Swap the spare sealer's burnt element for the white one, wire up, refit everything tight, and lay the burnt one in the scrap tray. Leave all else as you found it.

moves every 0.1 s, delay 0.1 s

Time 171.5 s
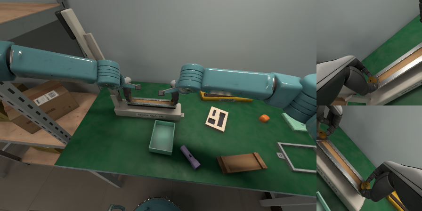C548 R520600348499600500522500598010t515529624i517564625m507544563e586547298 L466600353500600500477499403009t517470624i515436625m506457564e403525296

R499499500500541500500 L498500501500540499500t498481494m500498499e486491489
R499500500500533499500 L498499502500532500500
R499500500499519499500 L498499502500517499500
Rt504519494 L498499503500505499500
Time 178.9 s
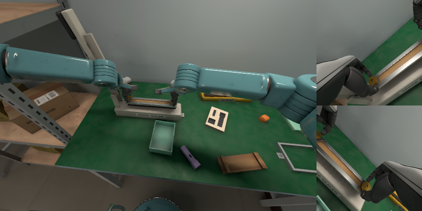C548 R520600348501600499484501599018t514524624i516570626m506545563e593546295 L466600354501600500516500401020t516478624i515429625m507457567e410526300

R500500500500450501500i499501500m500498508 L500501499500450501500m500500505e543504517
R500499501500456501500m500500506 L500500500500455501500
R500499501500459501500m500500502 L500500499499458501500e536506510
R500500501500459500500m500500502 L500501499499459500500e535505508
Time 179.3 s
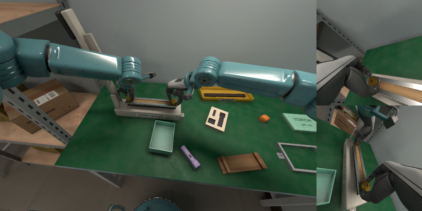C548 R520600348501600500424501565018t514523624i515571626m506543572e598544293 L466600354500600500577500436020t515478625i516429626m507457573e426528306

R500500501500458500500m500501502 L501501500500459500500m500499501
R500500500500455500500m500501502 L500500500500456500500
R500500500500451500500 L500500500500452500500
R499500500500450500500 L500500500500451501500
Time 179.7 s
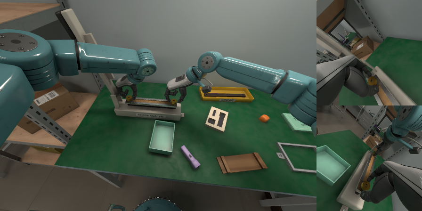C548 R520600348501600500400501507019t514523624i515571626m506544574e588549297 L466600354501600500600499495020t515478625i516429626m507456574e439533308

R499500500500452500500 L500500500500454501500
R500501499500457500500 L500500500500458500500
R500500499500472500500 L499500500500473500500
hold
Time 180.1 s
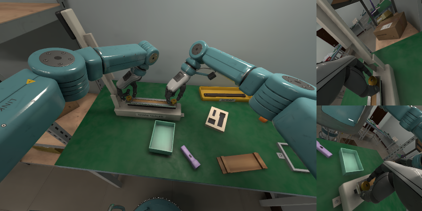C548 R520600348499600500416499445019t514523624i515571626m506544574e566548301 L466600353500600500583500556020t515478625i516429626m507456574e452541308

hold
hold
R500500500501500499500
hold
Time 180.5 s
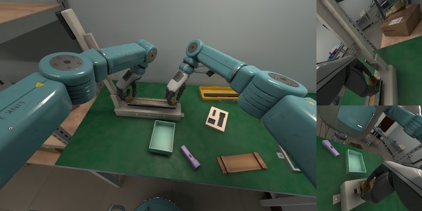C548 R520600348500600500419500442019t514523624i515571626m506544574e566548302 L466600354500600500581500559020t515478625i516429626m507456574e452541308

R500500500t501504501i500494500 Lt500494500i500505500
R500500501500501500500
R499500501500502500500t501504500i500494500 L500500501501502500500t500494500i500505500
R500500500500504500500t500506500i500496500 L500500501501504500500t500494500i500505500
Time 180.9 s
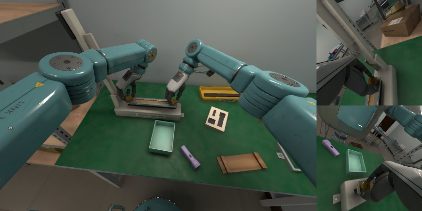C548 R520600348500600500418500443013t515527625i515566626m506544574e566548302 L466600354500600500582500557013t516473625i516433626m507456574e452540308

R500500500500508500500t500505499i500495499 L500500500500507500500t500495499i500505499e495494501
R500500500500513500500t501518495i502482494m500500498 L500500500500513500500t501483494i502518494m500500498
R500500500500521500500t504529488i505471487m500500497 L500500500500521500500t503471488i505529487m500500497
R500500500500530500500t504534485i506467484m500500497e541503491 L500500500500531500500t503467485i506533484m500500497
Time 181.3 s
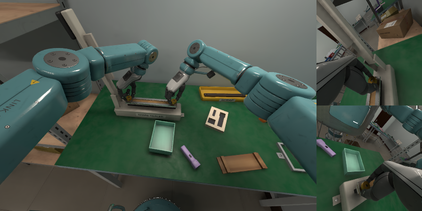C548 R520600348501600500411501455010t515529625i515564625m506544573e575550300 L466600354500600501589500545010t516471624i515435625m507456573e447538308

R500500500500537500500t504534485i506467484m500500497 L500500501500537500500t503466486i506533485m500500497
R500499500500539501500m500500497 L500499500500539500500m500500497
R500499500500540501500m500500497 L499499500500539500500m500500497e474483498
R500499500500540501500t507534485m500500497 L499500501500539500500t504466485m500500497
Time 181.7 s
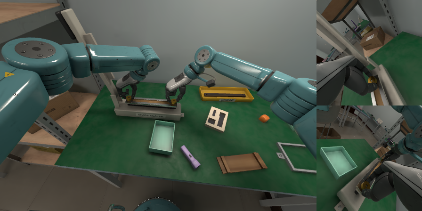C548 R520600348501600500401501514009t512530624i517564625m506544569e591549295 L466600354500600500599500486009t515470624i516436625m507456569e436531308

R500499500500540500500e521485492 L499500501500539500500
R500500500500539500500m500500497 L499500501500539500500m500500497
R500500500500539501500 L499500501500539500500e469488492
R499499500500540501500t508533485m500500497 L499500501500539500500m500500497
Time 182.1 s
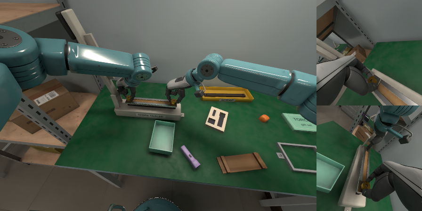C548 R520600348501600500420501560009t512530624i517564625m506544566e598544293 L466600354500600500580500439009t516471624i516436625m507456566e424526306

R499499500499540500500 L499500501500539500500
R499499500499540500500 L499500501500539499500e468495488
R499499500500540500500t510533486m500501499 L500500501500539499500t501466485m500499498
R499499500500541500500e477501510 L500500501500539500500
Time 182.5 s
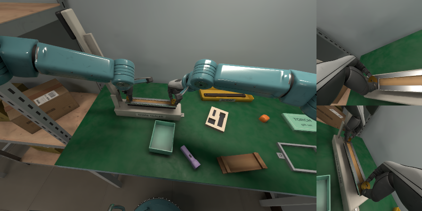C548 R520600348500600499466501594009t512530624i517564625m506544564e594544295 L466600353500600500534500406009t520470624i516436625m507456564e411524300

R499499500500541500500 L500500501500540500500
R499499500500540500500 L500500501500540499500t497467485
R499499500500535499500 L501499501500535499500e482499489
R499499500500525499500t511534485i504468485e476500507 L501499501500524500500
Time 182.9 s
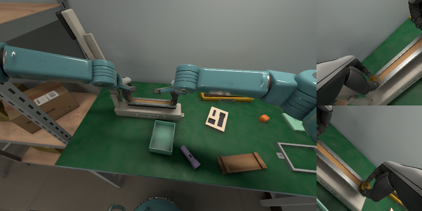C548 R520600348499600500527500596009t511530624i517563625m506545563e582545299 L467600353500600500472500404008t522469624i516437625m507455562e401524295

R499499500499517499500 L498499502500516500500t494469486
R500499500499514500500t513534485 L497500501500513500500
R500499500500514500500 L495500502500512501500
R500499500500513499500 L494500503500511501500
